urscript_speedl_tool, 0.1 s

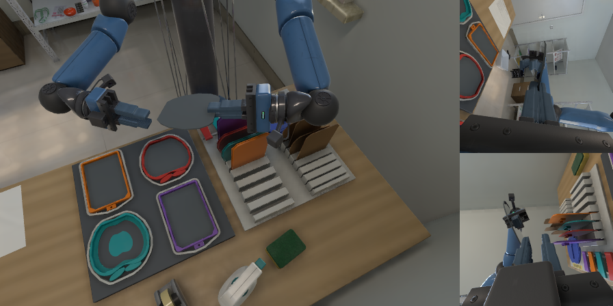R -210 476 363, 97 8 -23, -11 99 -13, 20. L -37 424 347, -99 12 7, -9 -94 32, 2. Base. Camera 741, 0 87 49, 100 0 0

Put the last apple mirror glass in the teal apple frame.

speedl(in_tool([0.033, -0.102, 0.050, 0.66, -0.26, -0.50]), a=5) # right
rq_move(202) # right
speedl(in_tool([0.000, 0.000, 0.000, 0.00, 0.00, 0.00]), a=5) # left
rq_move(255) # left
set_base([0.000, 0.000, 0.00])
